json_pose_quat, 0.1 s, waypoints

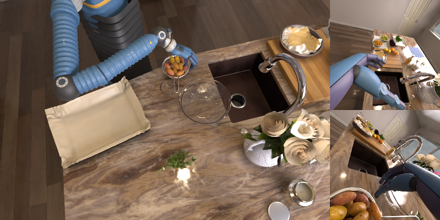R 694 -165 1047, 26 5 -96, 94 20 26, 24, tips 15 23 144, 23 62 142, 6 62 142, -10 63 137. L 818 64 1467, 56 -58 -59, -50 -80 32, 116, tips 15 27 139, 23 -111 142, 6 -111 142, -11 -112 137. Camera 997 -831 2027, -25 34 -91, 85 52 -4
{"right": {"position": [0.694, -0.165, 1.047], "rotation": [0.085, 0.624, 0.770, 0.102], "gripper": 0.024, "thumb": [0.015, 0.023, 0.144], "index": [0.023, 0.062, 0.142], "middle": [0.006, 0.062, 0.142], "ring": [-0.010, 0.063, 0.137]}, "left": {"position": [0.818, 0.064, 1.467], "rotation": [0.258, 0.872, -0.178, 0.375], "gripper": 0.116, "thumb": [0.015, 0.027, 0.139], "index": [0.023, -0.111, 0.142], "middle": [0.006, -0.111, 0.142], "ring": [-0.011, -0.112, 0.137]}}

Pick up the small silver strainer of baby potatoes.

{"right": {"position": [0.695, -0.165, 1.027], "rotation": [0.076, 0.625, 0.771, 0.095], "thumb": [0.015, 0.021, 0.144]}, "left": {"position": [0.817, 0.065, 1.467], "rotation": [0.257, 0.873, -0.178, 0.374]}}
